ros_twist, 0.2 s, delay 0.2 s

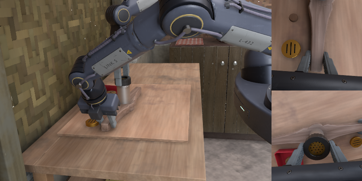R 566 -63 121, 0 0 -100, 24 97 0, 57. L 590 95 26, -8 -50 -86, -99 16 0, 29. Base. Camera 378 867 390, 14 -94 -31, -99 -14 -5

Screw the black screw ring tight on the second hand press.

right_twist: {linear: {x: 0.001, y: -0.004, z: 0.000}, angular: {x: 0.00, y: 0.00, z: -2.03}}
right_gripper: {position: 0.047}
left_twist: {linear: {x: 0.000, y: 0.000, z: 0.000}, angular: {x: 0.00, y: 0.00, z: 0.00}}
left_gripper: {position: 0.000}
cmd_vel: {linear: {x: 0.000, y: 0.000}, angular: {z: 0.00}}
